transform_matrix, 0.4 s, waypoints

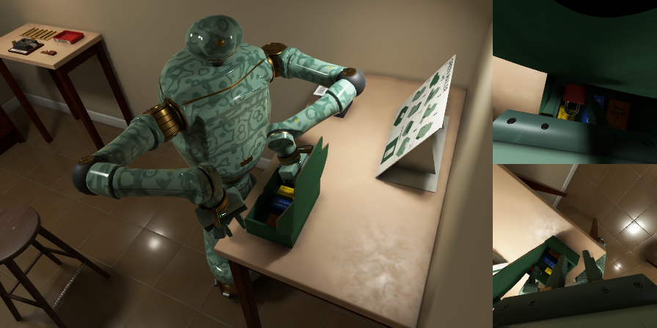R 484 -290 211, 5 24 -97, -31 -92 -25, 30. L 436 19 74, 35 13 -93, 37 -93 0, 40. Base. Camera 994 -563 983, -60 40 -69, 64 76 -12
right matrix: 0.950 -0.308 0.045 0.484 -0.310 -0.919 0.244 -0.290 -0.034 -0.246 -0.969 0.211; gripper: 0.030
left matrix: 0.861 0.366 0.353 0.436 0.340 -0.931 0.134 0.019 0.378 0.004 -0.926 0.074; gripper: 0.040
base: 0.000 0.000 0.000

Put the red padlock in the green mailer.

right matrix: 0.950 -0.308 0.046 0.484 -0.310 -0.919 0.244 -0.290 -0.033 -0.246 -0.969 0.211
left matrix: 0.861 0.364 0.355 0.436 0.339 -0.931 0.132 0.019 0.379 0.006 -0.926 0.026; gripper: 0.037
